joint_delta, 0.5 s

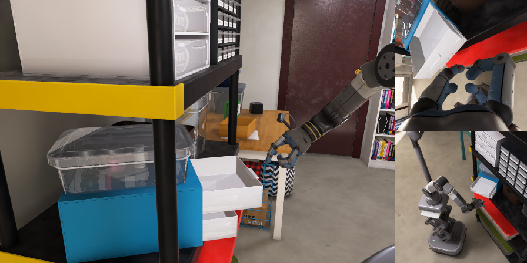R joints 22 35 97 62 67 54, 470 16 130, 31 76 -58, -23 -53 -82, 7, tips 0 0 123, 19 0 91, 0 20 91, -19 0 91. Torso joints 334. Camera -135 607 477, 83 -48 -30, -50 -87 -1

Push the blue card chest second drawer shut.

R407518499572443506501t500500500i500500500m500500500r500500500
